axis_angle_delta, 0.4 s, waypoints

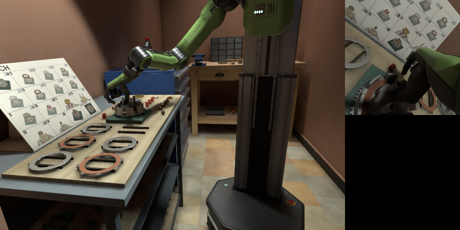R 451 -509 891, -4 -9 -99, 30 -95 8, 12, tips 19 27 107, 20 64 109, 6 45 63, -10 43 56. Base. Camera 1098 141 1121, -82 -49 -31, -50 87 -5

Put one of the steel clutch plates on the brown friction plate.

position: 0.0 0.1 0.2; rotation: -0.98 -0.09 0.17 0.4; gripper: 1.1; thumb: -0.1 0.2 -0.1; index: -0.2 0.1 -0.1; middle: 0.0 0.0 0.6; ring: 0.0 -0.1 0.5
base: 0.0 0.0 0.0
